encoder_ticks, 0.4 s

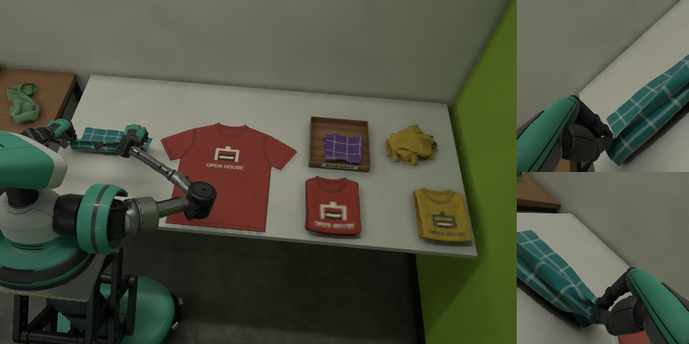R joints 57 50 -65 120 22 -66 60, 529 -106 874, 23 4 -97, 96 17 23, 0, tips 14 42 123, 22 46 124, 7 53 126, -11 42 119, -28 49 109. L joints 35 47 -41 123 20 -68 46, 524 141 873, 24 -4 -97, -96 16 -24, 0, tips 15 -41 124, 22 -50 126, 3 -45 125, -12 -47 122, -28 -49 109. Torso joints 230. Base. Camera -512 -664 2262, 57 4 -82, 10 -99 2
2700,2618,1310,3418,2302,1293,2732,0,14,42,123,22,46,124,7,53,126,-11,42,119,-28,49,109,2447,2584,1587,3448,2273,1279,2572,0,15,-41,124,22,-50,126,3,-45,125,-12,-47,122,-28,-49,109,230,0,0,2048

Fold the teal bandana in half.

2625,2657,1289,3487,2209,1296,2792,0,21,78,102,19,26,113,5,39,119,-11,42,119,-28,49,109,2350,2629,1578,3517,2192,1303,2633,0,20,-80,102,18,-25,113,5,-36,119,-12,-47,121,-28,-49,109,230,0,0,2048
